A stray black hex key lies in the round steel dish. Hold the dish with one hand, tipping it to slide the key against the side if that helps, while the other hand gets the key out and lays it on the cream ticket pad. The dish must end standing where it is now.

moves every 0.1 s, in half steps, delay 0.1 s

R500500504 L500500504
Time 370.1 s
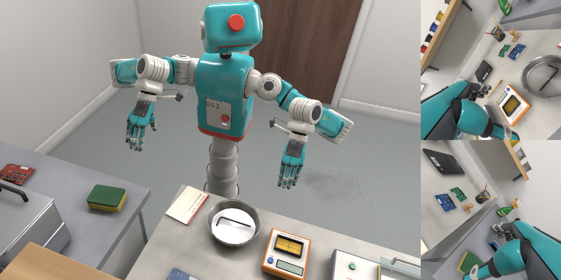C540 R465626401500600500463500407064t510492581i514569582m503570583r492570580l481569568e444614458 L549646390500600501538500593063t510508581i514431582m503430583r492430580l481431568e592642432

hold
Li501500500r500507501l500501501
R498498503 Lm501500500r500528496l501516505
Lr501542478l504536497
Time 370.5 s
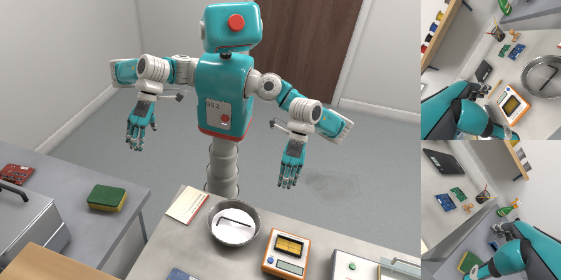C540 R465626401500600500463500407064t510492581i514569582m503570583r492570580l481569568e444614458 L549646390500600501538500593063t510508581i514431582m503430583r492434581l481432568e592642432

Li501500500m501500500r502535465l505541479
Lm501500500r501516471l503527470
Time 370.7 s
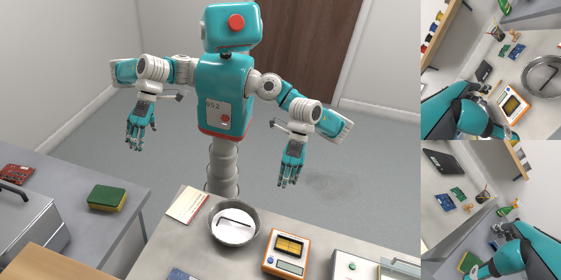C540 R465626401500600500463500407064t510492581i514569582m503570583r492570580l481569568e444614458 L549646390500600501538500593063t510508581i515431582m503430583r492466569l484457571e592642432

Lr500503485l501509475
Lr500500496l500500489
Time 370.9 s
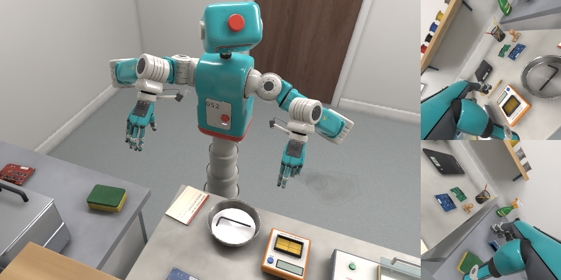C540 R465626401500600500463500407064t510492581i514569582m503570583r492570580l481569568e444614458 L549646390500600501538500593063t510508581i515431582m504430583r493473548l486475547e592642432

hold
Rm500499500 Lr500500498l501500499
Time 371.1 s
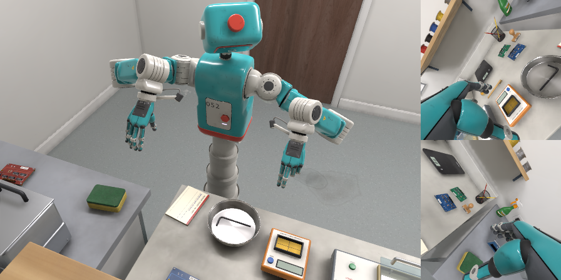C540 R465626401500600500463500407064t510492581i514569582m503570583r492570580l481569568e444614458 L549646390500600501538500593063t510508581i516431582m504430583r493474546l486475541e592642432

Ri499500500m500487499r500493501l500499501 Ll501500499
Rt500500499i497500499m500471490r500472496l501484505
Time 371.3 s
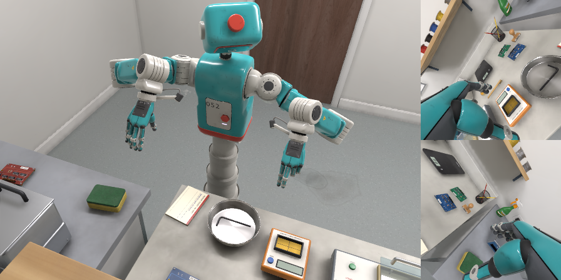C540 R465626401500600500463500407064t510492581i514569582m503567583r492569581l481569568e444614458 L549646390500600501538500593063t510508581i516431582m504430583r493474545l486475541e592642432

Ri496500498m501463475r501460481l504464497 Lr500500499l500500499
Rt500499498i497500498m501472471r502465465l505459479 Lr500500499
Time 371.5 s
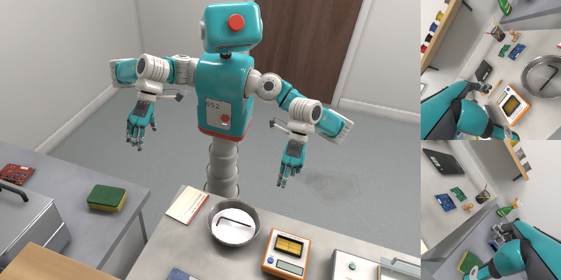C540 R465626401500600500463500407052t510493581i511568582m503542573r492544576l483552572e444614458 L549646390500600501538500593063t510508581i516431582m504430583r493474545l486475540e592642432

Rt500499499r502483468l504473470
Rr501496481l501492475
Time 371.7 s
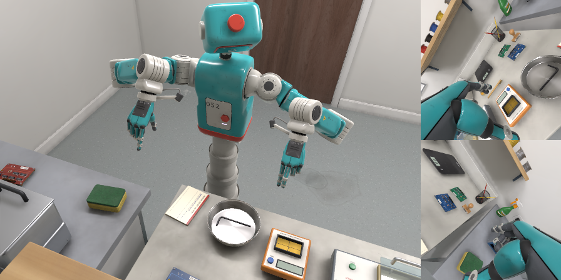C540 R465626401500600500463500407047t510492580i510568581m504529555r493526550l486525552e444614458 L549646390500600501538500593063t510508581i516431582m504430583r493474544l486475540e592642432

Rm501499495l500500489
Rt500501499m501500496r500500498l500501495 Lt500499500i500501500m500501500
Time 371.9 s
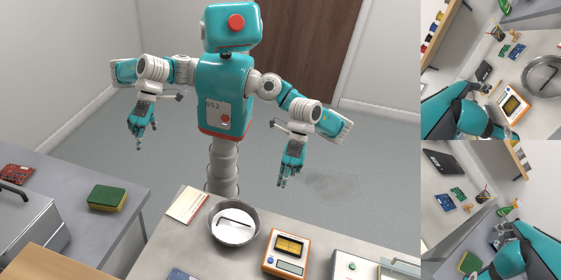C540 R465626401500600500463500407047t510492580i510569580m504528552r494526545l486526542e444614458 L549646390500600501538500593063t510508581i516431582m504430583r493474544l486475540e592642432

R513516501498500499500t500506497i500491494 L498510503496508502500t500486501i500513501m500512500
R537540496498498496500t500512492i500489492 L492528505492520509500
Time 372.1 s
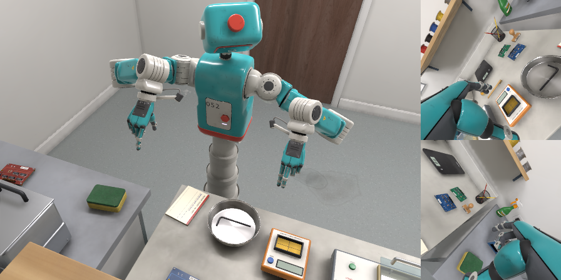C540 R466627401500600500463500407044t510494579i510567580m504529549r494526544l486526540e444615458 L549647390499600500540501592061t510505582i515434583m504433583r493474544l486475540e592642433

R557560494499496495500t500511493i500490493 L490538506488528512500t500492500i500510500m500511500
R565568492499496495500t500510495i501491497 L489542507487530513500t500490500m500504500r500500499l500499499
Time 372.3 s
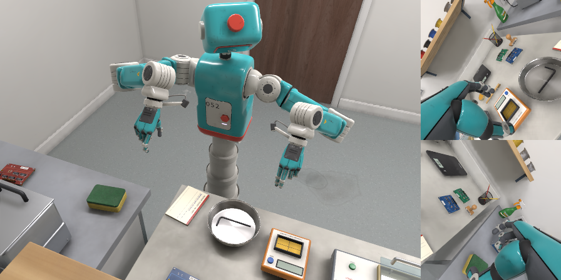C540 R472634400502600499464500407031t510502574i510558573m504529549r494526544l486526540e445618456 L548651390494600496549506587043t510495582i515443583m504442583r493474544l486475540e594644437

R566572490497496494500t500511498i501489500 L489542507487530513500t500498500i500499500m500501500
R567572489497496494500t501512499i501489500 L490542506487530513500t500499500i500501500m500501500
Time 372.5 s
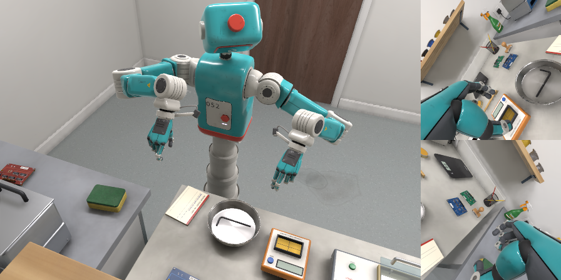C540 R479642398504600499465500406023t510507572i511553573m504529549r494526544l486526540e447621453 L547656391488599492558513581038t510492582i515444583m504443583r493474544l486474539e594651440

R566572490497496494500t500507499i500494498r500500499l500500499 L490542506487530513500i500501500
R566572490497498494500t500501500i500496500r499500500l500499500 L490542506487530513500i500501500
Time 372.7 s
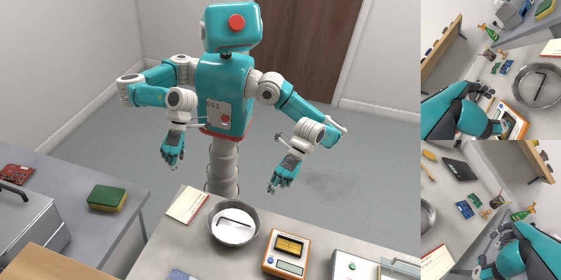C540 R487650397506600498467500406014t511514572i511547573m504529549r494526544l486526539e450626450 L545661391482598489565520573039t510493582i515444583m504443583r493474543l486474539e593657443

R566572490500498493500t500501500i500497499r499500500l500499500 L489542507487530513500
R566570490500496493500t501508498i502487496m500500499r500500499l500500499e545534475 L488542505487530513500
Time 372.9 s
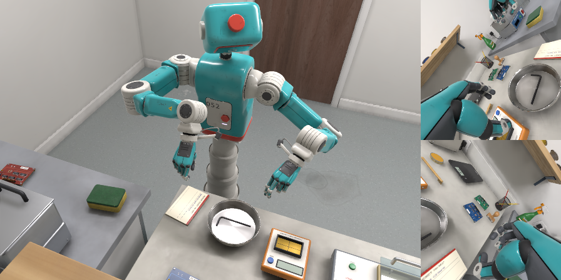C540 R494657395509600498467501405013t510514572i511545573m504529549r493526543l486525539e455630447 L544665391476596487572527564040t510494582i515444583m504444583r493474543l486474539e591661445

R566570490497496494500t501502500i500500501m499500500r501500500l500501500e547536479 L488542505487530513500
R566572490497496494500t501506499i501496499e550540483 L488542505487530513500
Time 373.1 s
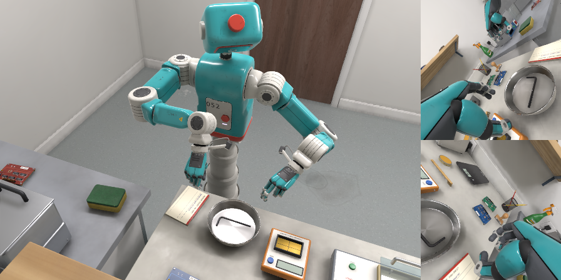C540 R501665394511599497469500405005t511519571i512538571m504529548r493526543l486526539e459633444 L543670391469594486577533555040t510494582i515444583m504444583r493474543l486474539e589665447

R566572490497496494500t500498501i499507502m500500501r500500501l500500501e556540484 L488542505488530512500
R563570491497496494500i499504501 L488542505488530512500
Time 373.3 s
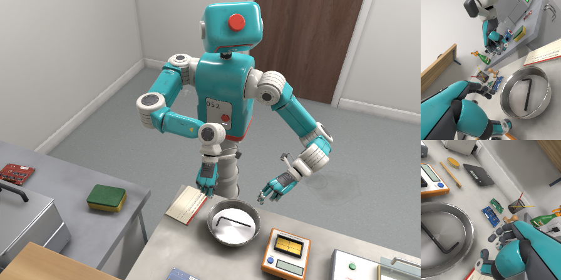C540 R509673392513599496470500404005t511519571i512541572m504529549r494526543l486526539e465638443 L542675391463592485581539545040t510494582i515444583m504444583r493474543l486474539e587668449

R558562492 L488540505487530513500
R548550493498498496500 L488540505487530513500
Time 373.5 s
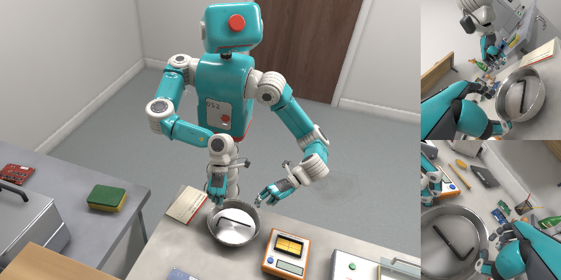C540 R516680391515599496471500404010t511517572i511545573m504529549r494526544l486526540e471642442 L540679391457589486583545534040t510494582i515444583m504444583r493474543l486474539e585670449

R532532498498498496500 L491530504489522510500
R511514502 L494512503
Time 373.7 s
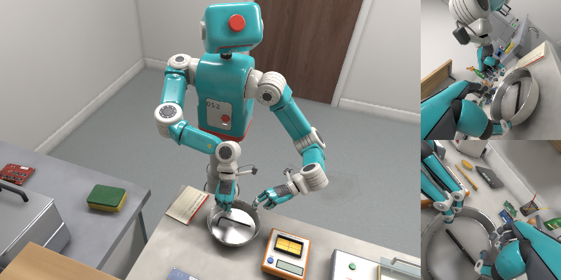C540 R520684390516599495472500404010t511517572i511545573m504529549r493526544l486526540e475644442 L539683391452587486583550524040t510494582i515444583m504444583r493474543l486474539e583672448

hold
R498498503
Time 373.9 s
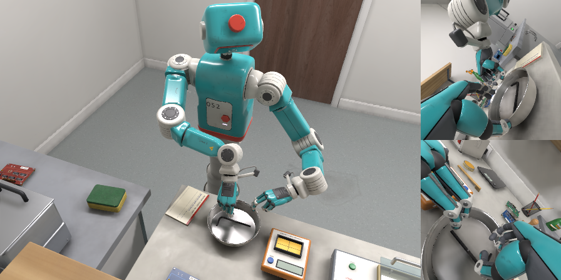C540 R520685390517598495472500404010t511517572i511545573m504529549r493526544l486526540e475645442 L539683391452586486583550523040t510494582i515444583m504444583r493474543l486474539e583672448

hold
hold
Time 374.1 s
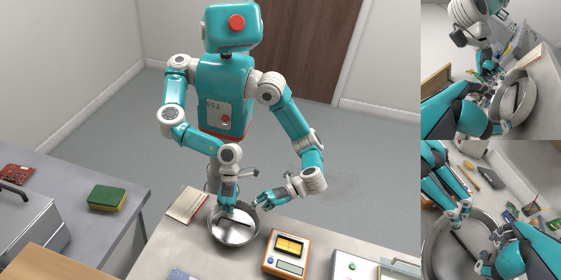C540 R520685390517598495472500404010t511517572i511545573m504529549r493526544l486526540e476645442 L539683391452587486583550524040t510494582i515444583m504444583r493474543l486474539e583672448

hold
R497498505
R496496507 L499498506
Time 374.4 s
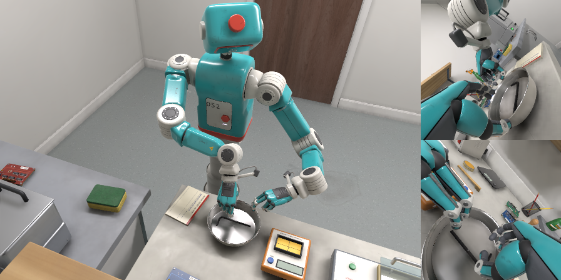C540 R520685390517598495472500404010t511517572i511545573m504529549r493526544l486526540e475645442 L539683391452587486583550524040t510494582i515444583m504444583r493474543l486474539e583672448

hold
hold
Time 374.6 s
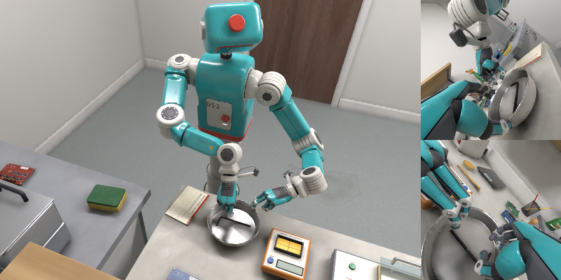C540 R520684391517598495472500404010t511517572i511545573m504529549r493526544l486526540e475645442 L539683392452587486583550524040t510494582i515444583m504444583r493474543l486474539e583672449

hold
R498514503 L496514502t500496500i500504500m500505500
R498528503 L494530503
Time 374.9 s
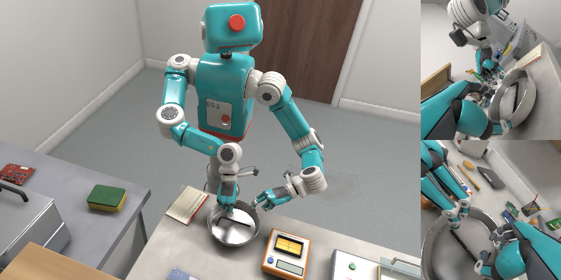C540 R520685391517598495472500404010t511517572i511545573m504529549r493526544l486526540e475645442 L539684391452587486583550524040t510494582i515444583m504444583r493474543l486474539e582673449

R500534504e512528507 L494534503t500495500i500504500m500505500
R500534504500498500500e511530509 L495530501t500496500i500505500m500505500
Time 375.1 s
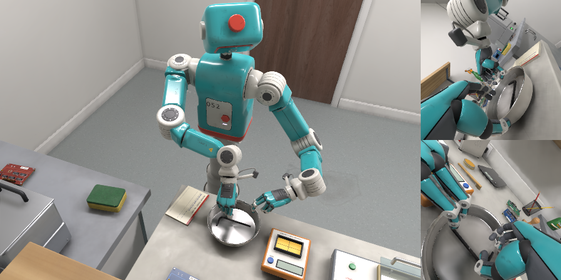C540 R520688391517598495472500404010t511517572i511545573m504529549r493526544l486526540e476648443 L538687391452587486583550524033t510491582i515447583m504448583r493474543l486474539e581674449

R498532503 L495524501t500496500i500505500m500505500
R498528503 L495518501t500496500i500506500m500505500
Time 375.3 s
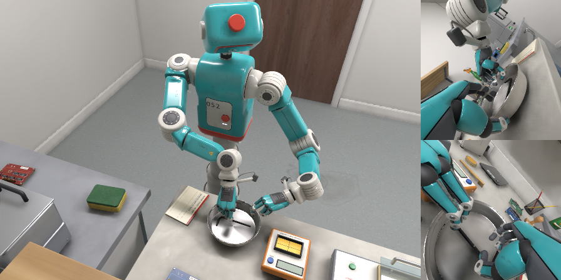C540 R520692391517599495473500404010t511517572i511545573m504529549r493526544l486526540e477651444 L538691391452587486583550524028t510488582i515450583m504451583r493474543l486474539e580675449

R498522503 L496510502t500496500i500506500m500505500
R500516504 Lt500495500i500506500m500505500
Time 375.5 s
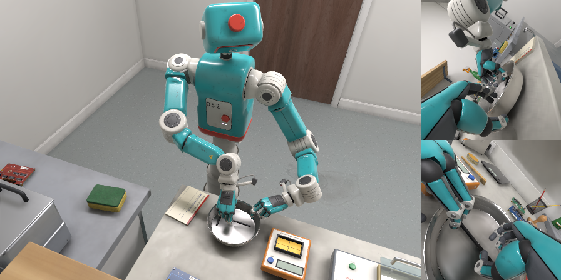C540 R520695391517599495473500404010t511517572i511545573m504529549r493526544l486526540e477652444 L537693391452587486583550524023t510486582i515453583m504454583r493474543l486474539e580675449

R500514504e510514506 Lt500495500i500506500m500505500
R498512503e510516506 Lt500495500i500506500m500506500
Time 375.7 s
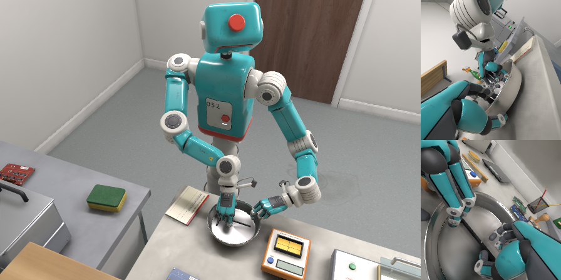C540 R520697391517599495473500404010t511517572i511545573m504529549r493526544l486526540e478653445 L537693391452587486583550524017t510484582i515457583m504457583r493474543l486474539e579675449

Re507510504 Lt500495500i500506500m500506500
R498502503 Lt500495500i500507500m500506500
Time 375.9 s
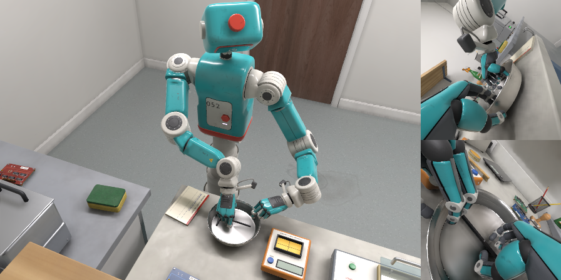C540 R520698391517598495473500404010t511517572i511545573m504529549r493526544l486526540e478654445 L537693391452587486583550524010t510481582i516461583m504460583r493474543l486474539e579675449

Lt500495500i500507500m500506500
Lt500494499i500504499m500506499
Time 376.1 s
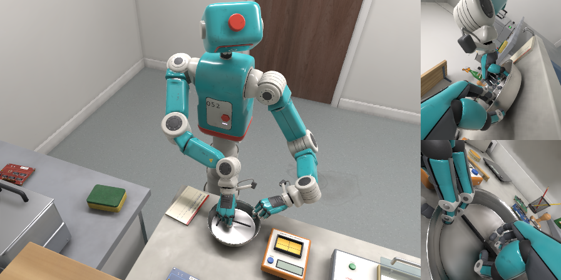C540 R520698391517598495473500404010t511517572i511545573m504529549r493526544l486526540e478654445 L537693391452587486583550524005t510478582i516463584m504463583r493474543l486474539e579675449

Rt500506501i500496501 Lt500494500i499501499m500501499
Lt500495500i499501499
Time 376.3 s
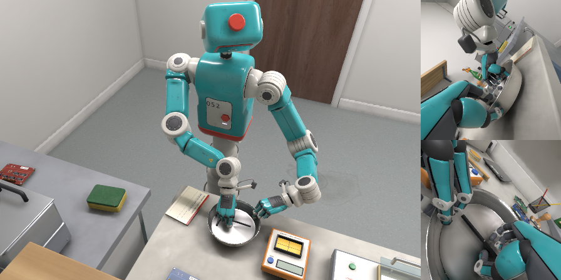C540 R520698391517598495473500404010t511517572i511544572m504529549r493526544l486526540e478654445 L537693391452587486583550524001t510475582i516464584m505465584r493474543l486474539e579675449

Ri501496501 Lt500495498i499506498m499505497
Rt500502500i501495500 Lt501491495i498509497m499509496r500500499l500500499
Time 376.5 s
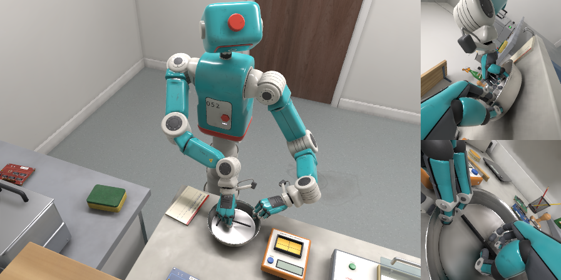C540 R520698391517598495473500404004t511521572i511541573m504529549r493526544l486526540e478654445 L537693391452587486583550524000t510474583i516463583m504463583r493474543l486474539e579675449

Ri501495500 Lt501487494i497511496m499511495r500500498
Rt500501500i500495500 Lt501487494l501500498
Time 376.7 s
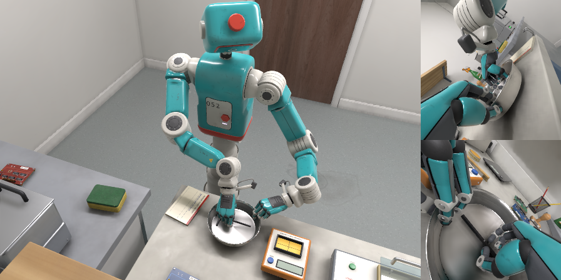C540 R520698391517598495473500404002t512522572i512539573m504529549r493526544l486526540e478654445 L537693391452587486583550524000t510473582i516465583m504465583r493474543l486474538e579675449

Rt500502500i500496500 Lr500500498
Rt499503501i500496500 Lr500500498
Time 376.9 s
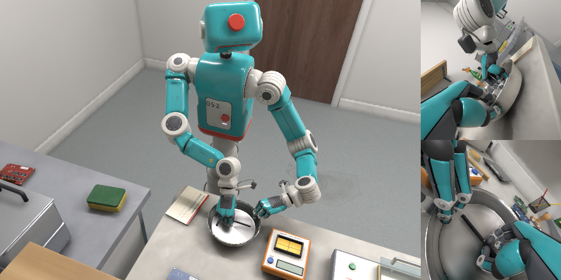C540 R520698391517598495473500404000t512522571i512536573m504529549r493526544l486526540e478654445 L537693391452587486583550524000t510473582i515465583m504465583r493474542l486474537e579675449

Rt500501500i500499500 Ll500500498
Rt500503498i501496497m500500499r500500499l501500499 Lr500500498
Rt500503498i501496497m500500498r500500498l501500498
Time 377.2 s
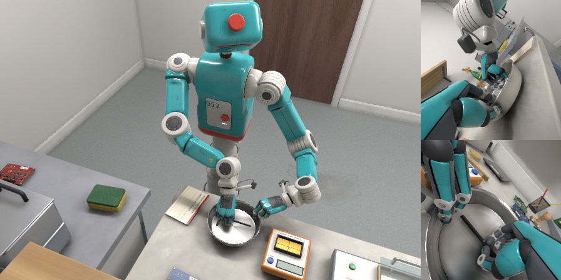C540 R520698391517598495473500404000t512523571i512535572m504529549r493526544l486526540e478654445 L537693391452587486583550524000t510473582i514465583m504465583r493474540l486474536e579675449

Rt500505498i501495497
Ri500496499m500500498r500500498
Lr500499499l500499499
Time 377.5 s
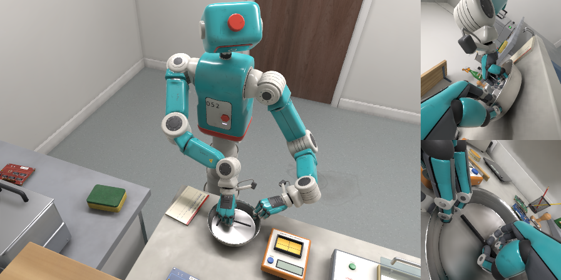C540 R520698391517598495473500404000t512523571i512535572m504529547r494526541l486526538e478655445 L537693391452587486583550524000t510473582i514465583m504465583r493474539l486474535e579675449

Rm500500498r500500498l500500498
R498498503
R498490503
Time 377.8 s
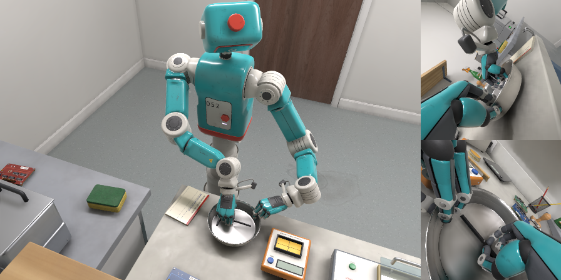C540 R520698391517598495473500404000t512523571i512535572m504529546r494526540l486526536e478654445 L537693391452587486583550524000t510473582i514465583m504465583r493473538l486473534e579675449

R498478503
R497462501t501506498i501494497m500500499r500501499l500501499
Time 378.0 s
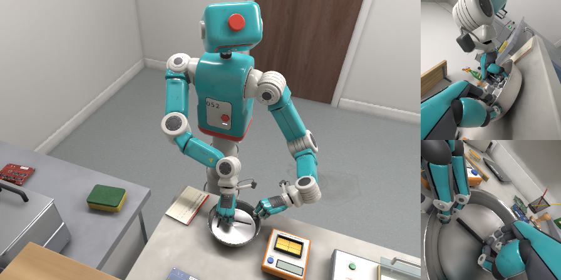C540 R520696391517599495473500404000t511524571i512535573m504529545r494526540l486526536e478654445 L537693391452587486583550524000t510473582i514465583m504465583r493473538l486473534e579675449

R496448495m500500498
R493442489t501503499i501496498
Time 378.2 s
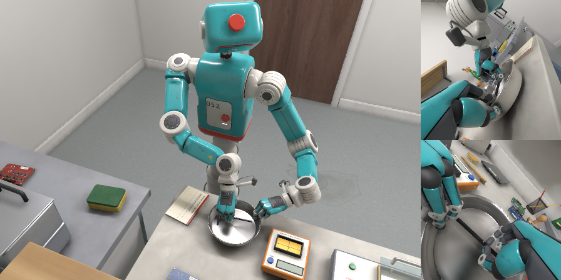C540 R519691390517598495473500404000t511524572i512535573m505529545r494527539l486527535e477651444 L537693391452587486583550524000t510473582i514465583m504466583r493473538l486473534e579675449

R490444485r500501499
R493462491r500501500
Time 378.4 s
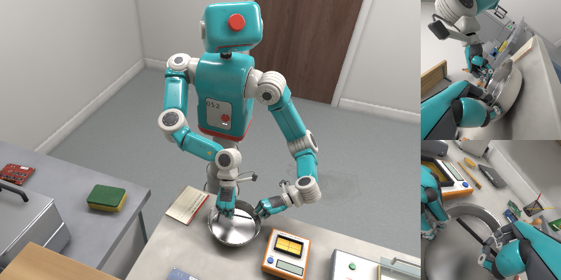C540 R518685388517599495473500404000t511524572i513534573m505529544r494527539l486527535e477648443 L537693391452587486583550524000t510474582i514465583m504466583r493473538l486473534e579675449

hold
hold
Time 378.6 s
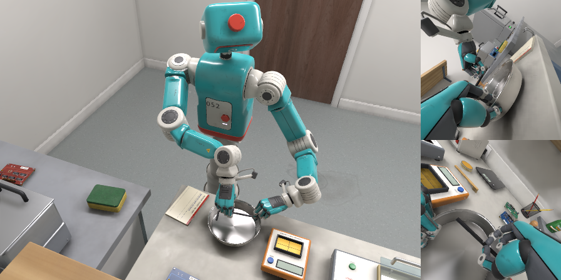C540 R518683387517599495473500404000t512524572i513534573m504529543r494528539l486527535e477648443 L537693391452587486583550524000t510474582i514466583m504466583r493473538l486473534e579675449

hold
hold
R477498515500486500500
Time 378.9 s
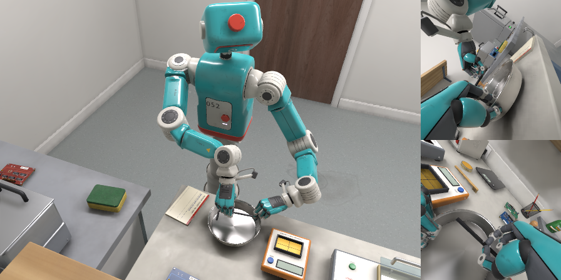C540 R518683387517599495473500404000t512524572i513534573m504529543r494528539l486527535e477648443 L537693391452587486583550524000t510474582i514466583m504466583r493473538l486473534e579675449

R459496527500470500500 Lt500487494i499508497m499508496r500499499l500500499
R448496532500464500500e424498515
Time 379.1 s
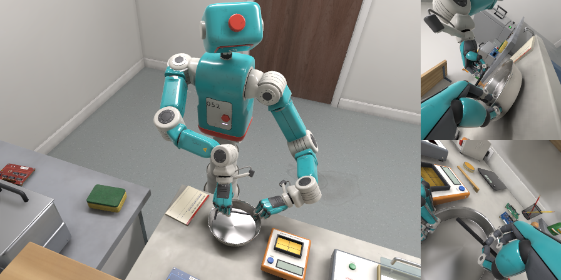C540 R514683390517599497483500401000t512524572i513534573m504529543r494528539l486527535e469648444 L537693391452587486583550524000t509474582i514466583m503466583r493473538l485473534e579675449

R447496534500464500500
R449496535500464500500 Li499507497m502506497r500499499
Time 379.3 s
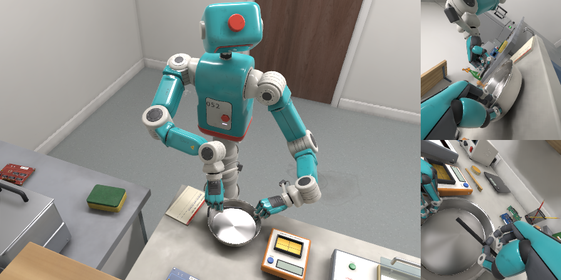C540 R509683393517599499497500400000t512524572i513534573m504529543r494528539l486527535e461648446 L537693391452587486583550524000t508474582i515466583m501466583r493472537l485473533e580675449

R449498535500464500500
R444504536500464500500
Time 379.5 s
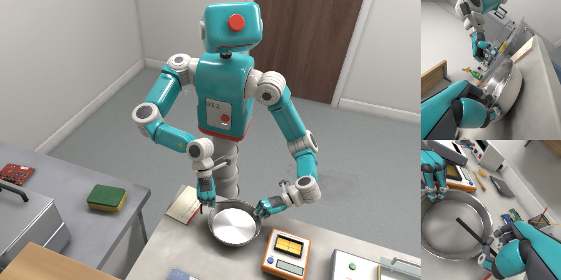C540 R503683397517599502510500401000t512524572i513534573m504529543r494528539l486527535e454648449 L537693391452587486583550524000t509474582i515466583m504466583r493472537l485473533e580675449

R440508539500464500500 Li499507497m499507496
R436516541500464500500
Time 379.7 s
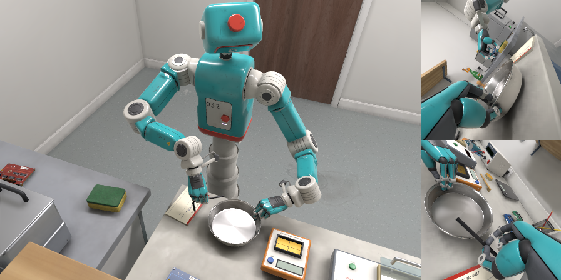C540 R497684400517599504524500403000t512524572i513534573m504529543r494528539l486527535e447648454 L537693391452587486583550524000t509474582i515466583m505466583r493471537l485473533e580675449

R436526541500466500500
R450540533500472500500
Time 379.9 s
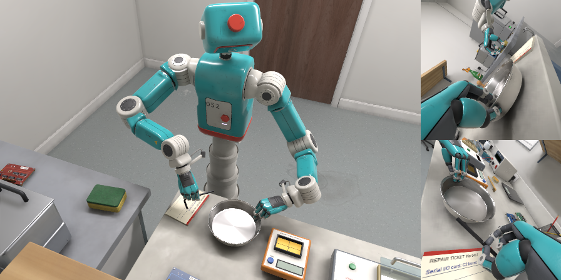C540 R490687405516598506536500407000t512524572i513534573m504529543r494528539l486527535e442648459 L537693391452587486583550524000t509474582i516466583m503466583r493471537l485473533e580675449

R468548523500478500500e486510520
R486546512500486500500
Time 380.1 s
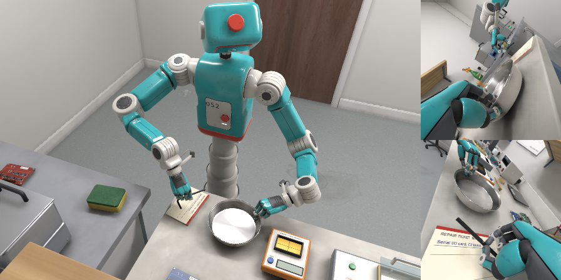C540 R486692407516598507544500410000t512524572i513534573m504529543r494528539l486527535e440649462 L537693391452587486583550524000t509474582i516466583m502466583r493471537l485473533e580675449

R495538504500492500500
R501530503
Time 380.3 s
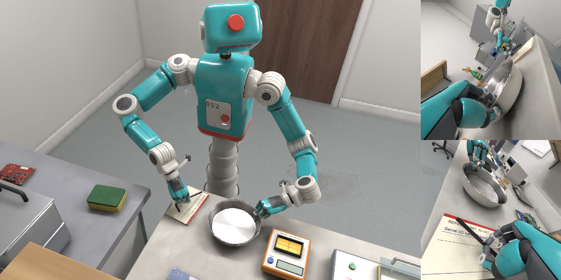C540 R486696407516598508547500411000t512524572i513534573m504529543r494528539l486527535e440651462 L537693391452587486583550524000t509474582i516466583m502466583r493471537l485473533e580675449

R501522503500498500500
R501510503
